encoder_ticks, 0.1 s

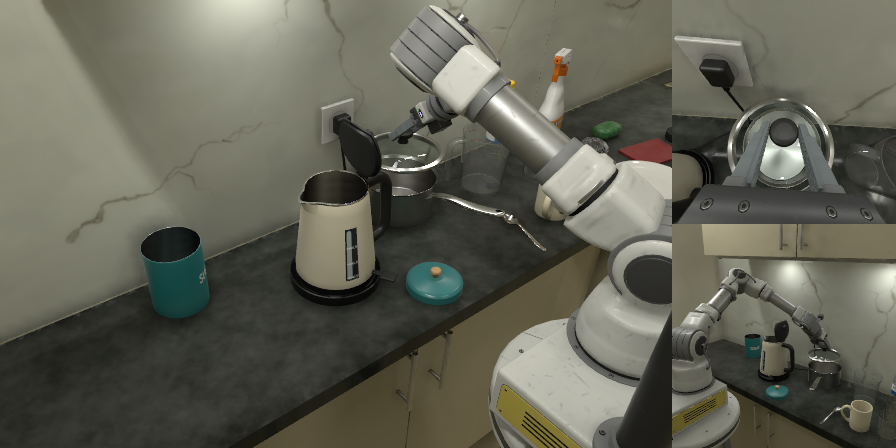R joints -22 59 -62 103 116 52 83, 650 -175 202, 71 -2 -71, -2 -100 0, 40. Torso joints 386. Camera -196 630 800, 65 -48 -59, -59 -80 0
1796,2724,1337,3221,3373,2635,2998,40,386

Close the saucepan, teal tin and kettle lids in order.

1816,2756,1364,3204,3411,2631,2974,30,386
